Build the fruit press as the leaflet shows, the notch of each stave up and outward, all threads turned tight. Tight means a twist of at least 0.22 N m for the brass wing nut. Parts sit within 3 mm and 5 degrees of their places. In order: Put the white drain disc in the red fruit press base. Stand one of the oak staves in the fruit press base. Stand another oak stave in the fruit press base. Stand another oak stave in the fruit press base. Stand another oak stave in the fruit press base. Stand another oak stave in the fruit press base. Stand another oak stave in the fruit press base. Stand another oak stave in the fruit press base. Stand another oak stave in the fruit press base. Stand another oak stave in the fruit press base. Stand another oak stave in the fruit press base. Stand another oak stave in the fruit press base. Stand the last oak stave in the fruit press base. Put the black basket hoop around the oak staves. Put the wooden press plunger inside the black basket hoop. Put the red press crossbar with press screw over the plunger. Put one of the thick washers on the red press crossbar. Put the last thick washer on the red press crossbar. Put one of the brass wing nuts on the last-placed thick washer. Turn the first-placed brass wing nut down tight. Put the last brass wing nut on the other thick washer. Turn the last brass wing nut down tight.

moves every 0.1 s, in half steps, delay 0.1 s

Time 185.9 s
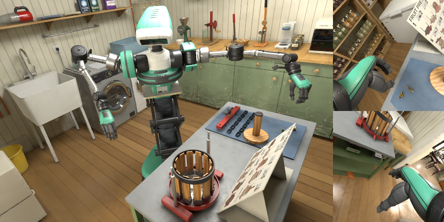C530 R407668493500600500540500408096t515488623i521605625m504606625r488607622l472604602e357570571 L659639486500600500473500596022t515472624i523435625m507435626r490460566l479461560e606594579

L502500502500500500500
hold
L500500500
B501498501
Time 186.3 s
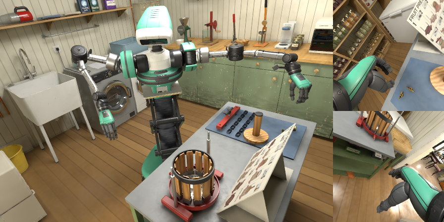C530 R407668493500600500540500408096t515488623i521605625m504606625r488607622l472604602e357570571 L659639487500600500473500596022t515472624i523435625m507435626r490460566l479461560e606594579

B504491505
B508481510
B513471515
B517462520
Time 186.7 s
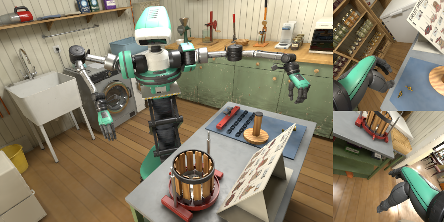C530 R405668489499600500542500409096t515488623i521605625m504606625r488607622l472604602e354570567 L657639488500600500471500596022t515472624i523435625m507435626r490460566l479461560e603594579

B520454524
B523448528
B526444531
B527440533
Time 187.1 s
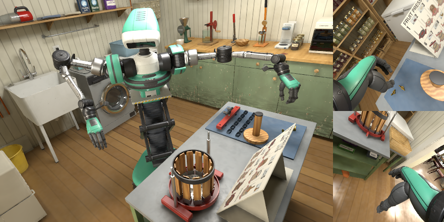C530 R394668471500600500549500413096t515488623i521605625m504606625r488607622l472604602e339570547 L645639489500600500464500593022t515472624i523435625m507435626r490460566l479461560e586594576

B528438533
B528438533
B528440532
B526443531
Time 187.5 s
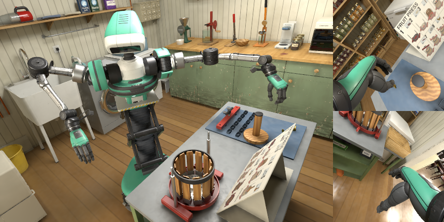C530 R382668447500600500557500418096t515488623i521605625m504606625r488607622l472604602e321570518 L631638489500600500455500589022t515472624i523435625m507435626r490460566l479461560e564594571

B524448528
B521454525
B517461521
B513470516
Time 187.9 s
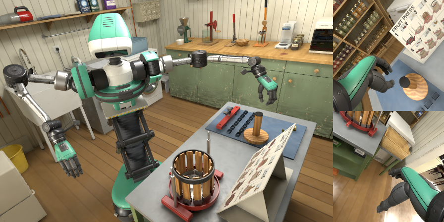C530 R375668426500600501564500423096t515488623i521605625m504606625r488607622l472604602e307570491 L619638489500600500448500585022t515472624i523435625m507435626r490460566l479461560e545594564

B509480511
B504490506
hold
hold
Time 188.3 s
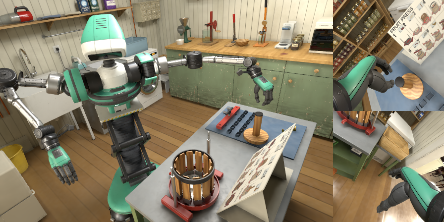C530 R373669419500600501566500425096t515488623i521605625m504606625r488607622l472604602e302570479 L615638488500600500445500584022t515472624i523435625m507435626r490460566l479461560e537594561

hold
hold
hold
hold
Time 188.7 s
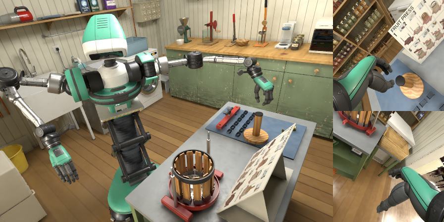C530 R373668419500600500566500425096t515488623i521605625m504606625r488607622l472604602e302570479 L615639489500600500445500584022t515472624i523435625m507435626r490460566l479461560e538594561

hold
hold
L502512504498500498500t500504500i500496500m500496499
L502526504496500498500t500510500i500491500m500491499
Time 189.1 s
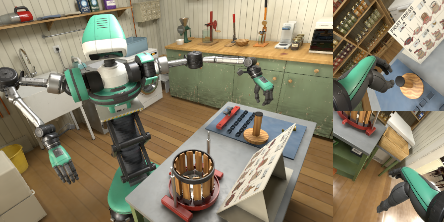C530 R373668419500600500566500425096t515488623i521605625m504606625r488607622l472604602e302570479 L616639489500600500445500584022t515472624i523435625m507434626r490460566l479461560e537594561

L502538504498500500500t500514500i500486500m500486500
L502540502502500502500t500513500i500487500m500487500
L502536500
L500528500
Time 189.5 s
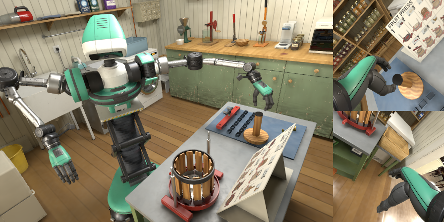C530 R373668419500600500566500425096t515488623i521605625m504606625r488607622l472604602e302570479 L616647490500600500445500584052t515486624i523420625m507420625r490460566l479461560e537596562

L500514500
L500504500
hold
hold
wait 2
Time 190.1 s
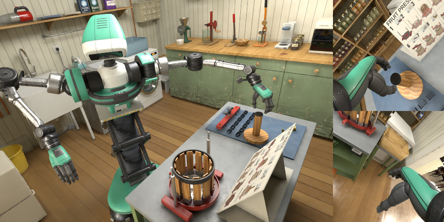C530 R373668419500600500566500425096t515488623i521605625m504606625r488607622l472604602e302570479 L616650490500600500445500584056t515488624i523418625m507418625r490460566l479461560e538597561

L494516500
L492536500
L494548502
L498550500
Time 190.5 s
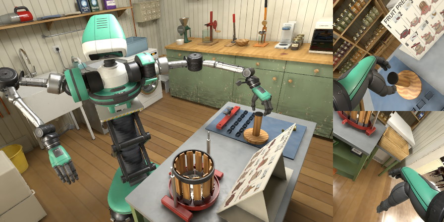C530 R373668419500600500566500425096t515488623i521605625m504606625r488607622l472604602e302570479 L615656490500600500445500584056t515488624i523418625m507418625r490460566l479461560e537598562

L500544500
L500532500
L500516502
hold
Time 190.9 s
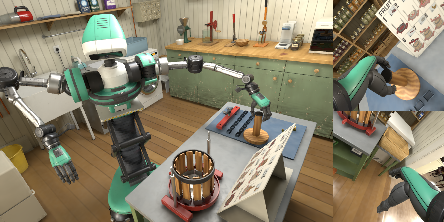C530 R373668419500600500566500425096t515488623i521605625m504606625r488607622l472604602e302570479 L615663490500600500446500584056t515488624i523418625m507418625r490460566l479461560e538600561

hold
Lt500496500i500503500m500502500
L500500500502500500500t500494500i500505500m500505500
hold
Lt500496500i500505500m500505500
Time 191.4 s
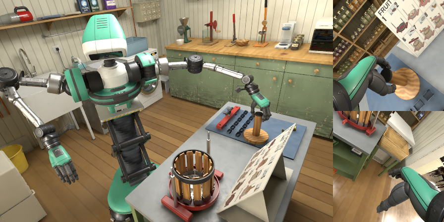C530 R373668419500600500566500425096t515488623i521605625m504606625r488607622l472604602e302570479 L615664490500600500446500584048t515484624i523421625m507421625r490460566l479461560e538600561

L500498500t500496500i500505500m500505500
hold
Lt500496500i500504500m500504500
Lt500496500i500504500m500504500
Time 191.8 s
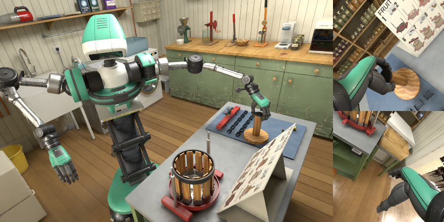C530 R373668419500600500566500425096t515488623i521605625m504606625r488607622l472604602e302570479 L615663490500600500445500584038t515480624i523427625m507427625r490460566l479461560e538600561

Lt500501500i500504500m500504500
Lt501500500i500499500m499500500
Lt501492498i500502499m500503499r500500499l500500499
Lt501483497i499505499m500506498r500500497l500500497
L500496500t501479495i499509498m500509497l501500497
L500480500r500500497
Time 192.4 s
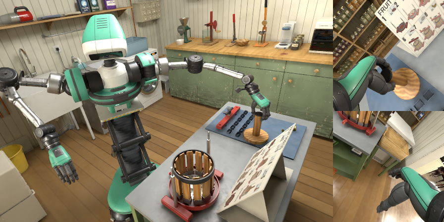C530 R373668419500600500566500425096t515488623i521605625m504606625r488607622l472604602e302570479 L615663490500600501445499584034t515478624i523429625m506429625r490460564l479461558e538600561

L498460498t501481495i499510498m499510497r500500497l501499497
L488448492
L472444484m500510497r500500497l500500498
L454438475500504500500r500499497l500500498
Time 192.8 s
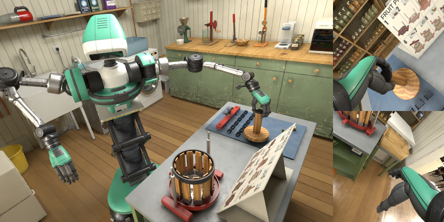C530 R373668419500600500566500425096t515488623i521605625m504606625r488607622l472604602e302570479 L614657489500600501445500584033t515477624i524430625m506429625r490460561l479460555e537599562

L440432465
L432428461500506500500
L427426457500508502500r500499498l500499498
L427426457500508502500
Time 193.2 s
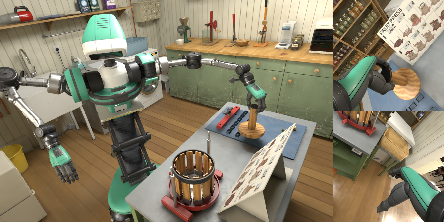C530 R373668419500600500566500425096t515488623i521605625m504606625r488607622l472604602e302570479 L601642481501600501448500586033t515477624i524430625m506429625r490459558l479460553e536596569

L427424455500508500500e502484498
L427424451500508500500r499499499l500499499e502482492
L429424449500508502500e504480480
L433426447500508502500e504480468
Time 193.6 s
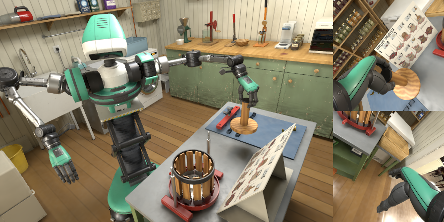C530 R373668419500600500566500425096t515488623i521605625m504606625r488607622l472604602e302570479 L585627472501600500453500588033t515477624i524430625m506429625r490458556l478459551e537592567

L435424443500508500500e502474460
L437426439500508500500e501470454
L439426437500508500500e499468446
L441428435500508502500e495466442
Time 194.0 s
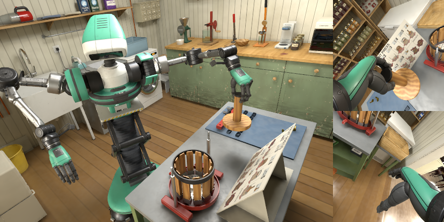C530 R373668419500600500566500425096t515488623i521605625m504606625r488607622l472604602e302570479 L572611459500600500458500591033t515477624i524430625m506429625r490458556l478459551e537586557

L439434433500508502500
L435440429500508500500
L429448429500508498500
L423460431498508500500
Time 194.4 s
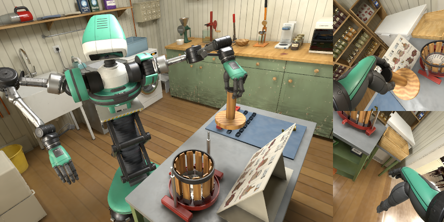C530 R373668419500600500566500425096t515488623i521605625m504606625r488607622l472604602e302570479 L560600446500600501463499593033t515477624i524430625m506429625r490458556l478459551e536581546

L417470431498506500500e481474442
L415480433500504500500e477474444
L411486433500504500500e473474444
L409498435
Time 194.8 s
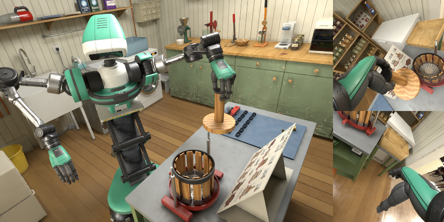C530 R373668419500600500566500425096t515488623i521605625m504606625r488607622l472604602e302570479 L543594431500600500468500595033t515477624i524430625m506429625r490458556l478459551e532575534

L409504437
L413518439
L419530443
L431546453
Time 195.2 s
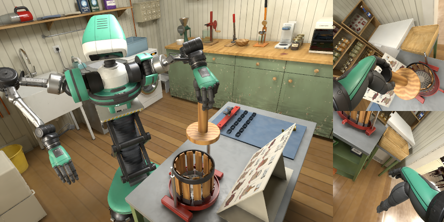C530 R373668419500600500566500425096t515488623i521605625m504606625r488607622l472604602e302570479 L521597416500600501469499595033t515477624i524430625m506429625r490458556l478459551e524573519

L448558465e488510472
L468568478e498516486
L482568488e504518498
L492556496e506520498
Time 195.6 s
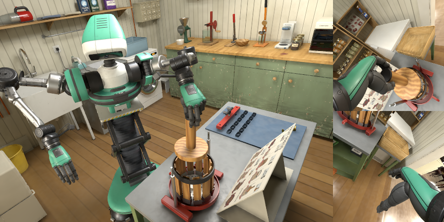C530 R373668419500600500566500425096t515488623i521605625m504606625r488607622l472604602e302570479 L511610409500600500469499595033t515477624i524430625m506429625r490458556l478459551e523576515

L498534500
L500512502
L500504502500500498500
L500500502
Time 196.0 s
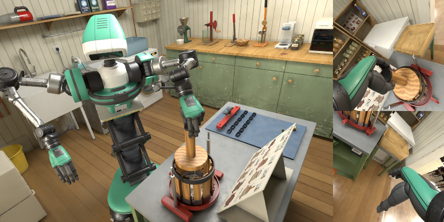C530 R373668419500600500566500425096t515488623i521605625m504606625r488607622l472604602e302570479 L511617409499600500469500595033t515477624i524430625m506429625r490458556l478459551e524579515

hold
hold
hold
hold
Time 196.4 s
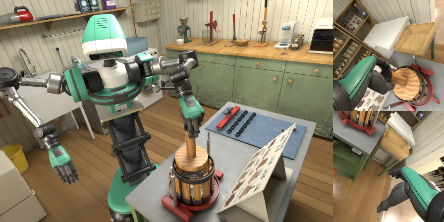C530 R373668419500600500566500425096t515488623i521605625m504606625r488607622l472604602e302570479 L511618409500600500469500595033t515477624i524430625m506429625r490458556l478459551e524579515

hold
hold
L502504498
L506514496500500502500
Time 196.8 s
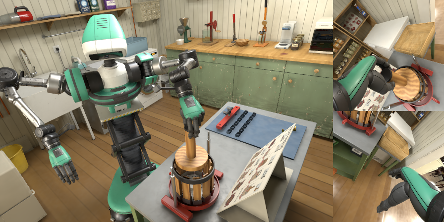C530 R373668419500600500566500425096t515488623i521605625m504606625r488607622l472604602e302570479 L511618409500600500469500595033t515477624i524430625m506429625r490458556l478459551e524579515

L506522498
L504522500
L500528500
L498538500
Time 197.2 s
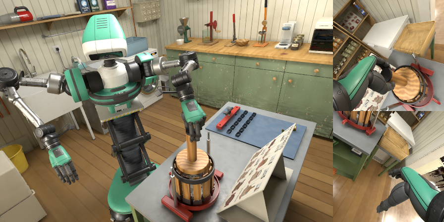C530 R373668419500600500566500425096t515488623i521605625m504606625r488607622l472604602e302570479 L512622408499600501469499595033t515477624i524430625m506429625r490458556l478459551e524581515

L500552502
L500562502e506520502
L500568500e504520502
L500566500e502522496
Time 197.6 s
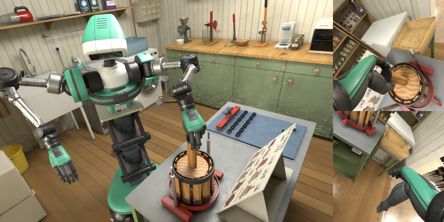C530 R373668419500600500566500425096t515488623i521605625m504606625r488607622l472604602e302570479 L512634408499600501469499595033t515477624i524430625m506429625r490458556l478459551e525585515

L500562500e502522498
L500558502
L498540502
L500522502
